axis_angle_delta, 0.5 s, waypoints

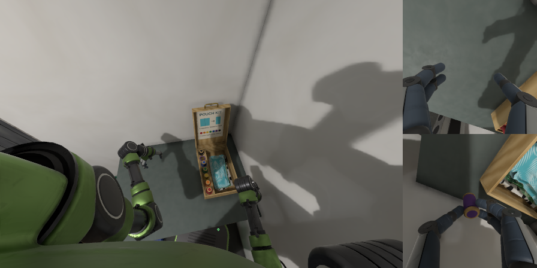R 352 -225 125, 29 -10 -95, 52 85 7, 21, tips 0 -18 145, 12 19 147, -12 20 146. L 405 406 167, 0 0 -100, 73 -68 0, 89, tips 0 53 146, 12 -53 147, -12 -52 147. Base. Camera 102 16 1016, 56 12 -82, 22 -98 0

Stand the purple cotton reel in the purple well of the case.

right position: -0.1 5.3 2.3; rotation: -0.01 0.01 1.00 21.9; gripper: 0.6; thumb: 0.0 0.9 -0.3; index: 0.0 -0.8 -0.3; middle: 0.0 -0.8 -0.2
left position: 0.0 0.0 0.0; gripper: 8.9; thumb: 0.0 0.0 0.0; index: 0.0 0.0 0.0; middle: 0.0 0.0 0.0
base: 0.0 0.0 0.0
